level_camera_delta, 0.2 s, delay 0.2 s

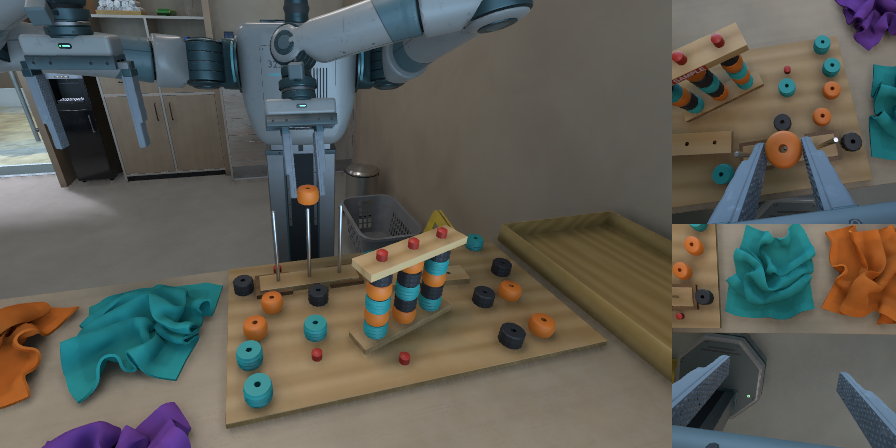R -413 183 628, 0 100 0, -99 0 -11, 128. L -50 273 622, 10 91 -40, -97 0 -24, 42. Base. Camera 495, 1 48 87, 100 -2 0

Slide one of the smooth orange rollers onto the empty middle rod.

R500500500500500500500 L501511495500500500490 B500500500
